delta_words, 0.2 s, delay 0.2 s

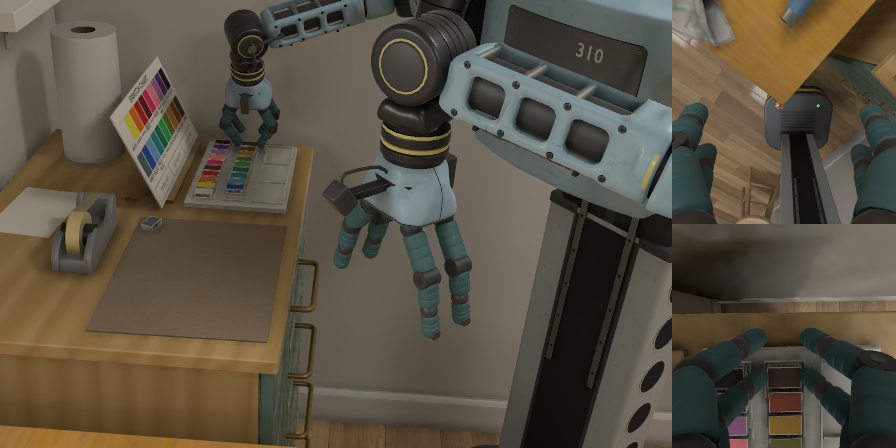R -128 612 1404, 1 95 30, 100 1 -5, 24, tips 19 -21 131, 19 20 131, -19 21 131, -19 -21 131. L 84 419 630, 0 100 0, -59 0 81, 112, tips 19 66 131, 19 -66 131, -19 -66 131, -19 66 131. Base. Camera 1446, 3 49 87, 100 -6 0

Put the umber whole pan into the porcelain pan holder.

R right 0 open 14t500493500i500507500m500503499r500496499 L right 0 tipaway 0 B500500500
